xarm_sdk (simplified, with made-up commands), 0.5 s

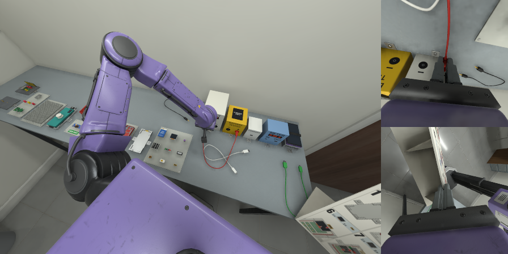R 375 -595 283, -47 17 -87, -81 30 50, 2. L 494 179 52, 36 10 -93, -26 97 0, 11. Base. Head 32 56. Camera 110 37 651, 47 30 -83, 53 -85 0
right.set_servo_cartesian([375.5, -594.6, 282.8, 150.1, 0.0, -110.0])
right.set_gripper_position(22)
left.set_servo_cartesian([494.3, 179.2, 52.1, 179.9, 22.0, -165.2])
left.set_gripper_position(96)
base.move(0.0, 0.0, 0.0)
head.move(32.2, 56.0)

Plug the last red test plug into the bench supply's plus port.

right.set_servo_cartesian([375.5, -594.4, 283.4, 149.8, 0.1, -110.0])
right.set_gripper_position(0)
left.set_servo_cartesian([501.1, 180.9, 51.9, 179.9, 22.4, -165.3])
left.set_gripper_position(0)
